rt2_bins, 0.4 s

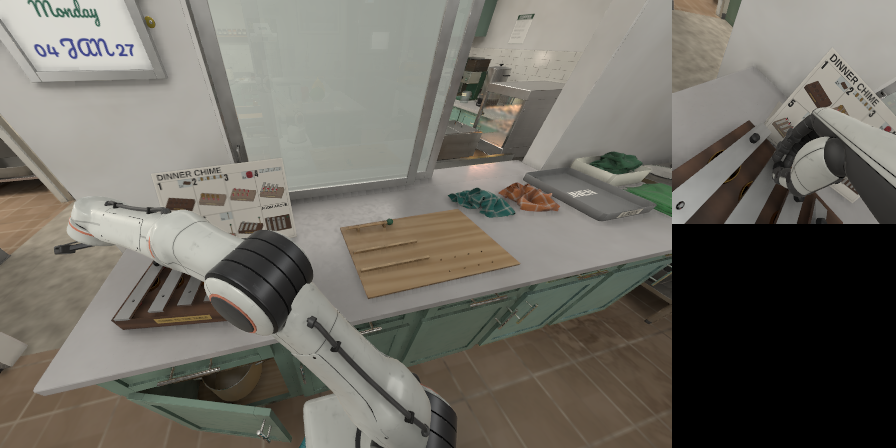R 597 530 1029, 2 -7 -100, 100 10 1, 6, tips 21 51 177, 34 79 178, 8 78 178, -14 61 79, -31 59 72. Base. Camera 25 141 1563, 75 -17 -64, -21 -98 0

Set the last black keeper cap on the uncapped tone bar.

0 128 127 123 128 128 128 255 128 128 128 128 128 128 128 128 128 128 128 128 128 128 128 128 128 128
